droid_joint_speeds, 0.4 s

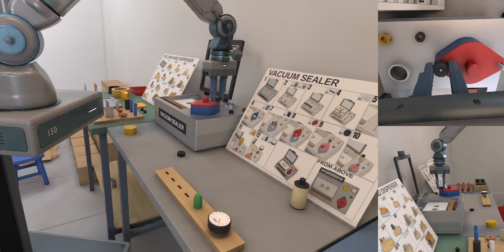R joints -30 41 -4 91 4 48 75, 562 258 162, 0 0 -100, -78 -63 0, 23. Torso joints 499. Camera 560 -583 337, -10 94 -32, 99 12 3

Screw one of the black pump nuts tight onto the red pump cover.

[-0.34, 0.04, -0.50, 0.01, 0.44, 0.03, 1.69, 1.00, 0.000]
